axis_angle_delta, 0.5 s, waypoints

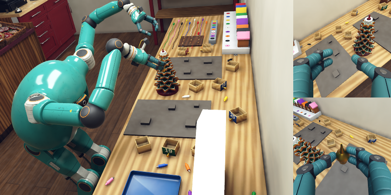R 585 45 275, 64 49 -59, 60 -80 -1, 21, tips 0 -20 145, 12 17 147, -12 19 147. L 460 418 282, 71 -31 -63, -56 -80 -23, 39, tips 0 29 146, 12 -27 146, -12 -28 147. Base. Camera 885 -1051 866, -28 78 -56, 96 24 -14

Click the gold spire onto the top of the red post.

right position: -2.8 15.0 3.7; rotation: 0.01 -0.02 1.00 6.2; gripper: 0.6; thumb: 0.0 1.8 -0.7; index: 0.0 -1.3 -0.5; middle: 0.0 -1.5 -0.5
left position: 0.0 0.0 0.0; rotation: -0.75 -0.41 -0.52 0.1; gripper: 3.9; thumb: 0.0 0.0 0.0; index: 0.0 0.0 0.0; middle: 0.0 -0.1 0.0
base: 0.0 0.0 0.0
